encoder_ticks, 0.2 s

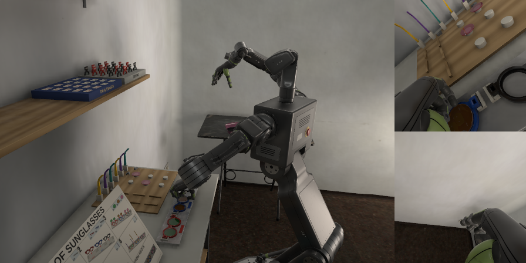R joints 118 43 -77 100 -95 98 -124, 481 -178 453, 0 0 -100, 100 0 0, 96, tips 15 -12 123, 21 106 124, 4 106 125, -13 107 122, -28 104 102. L joints 26 77 -70 136 10 -76 105, 322 324 15, 1 -1 -100, -87 -49 -1, 25, tips 17 -19 106, 16 -74 107, 6 -45 65, -10 -41 58, -21 -41 53. Torso joints 453. Base. Camera -480 1206 782, 60 -73 -34, -77 -64 1
3394,2541,1166,3187,966,3158,634,96,15,-12,123,21,106,124,4,106,125,-13,107,122,-28,104,102,2347,2929,1250,3600,2163,1180,3238,25,17,-19,106,16,-74,107,6,-45,65,-10,-41,58,-21,-41,53,453,0,0,2048

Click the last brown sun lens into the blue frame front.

3394,2540,1166,3186,966,3158,634,96,15,-12,123,21,106,124,4,106,125,-13,107,122,-28,104,102,2346,2927,1249,3597,2161,1180,3238,24,17,-19,106,16,-74,107,6,-45,65,-11,-42,58,-21,-40,53,453,0,0,2048
